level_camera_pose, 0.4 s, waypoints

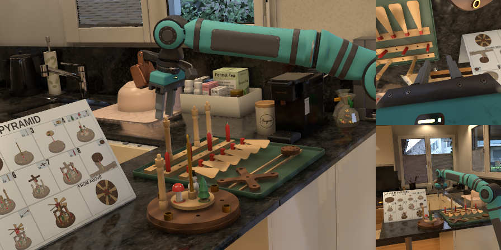R -92 350 1511, -18 98 10, -50 0 -86, 40. Camera 1469, -2 25 97, 100 8 0
R477587628482598510450500414040

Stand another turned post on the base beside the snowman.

R478595669483598512441500419040
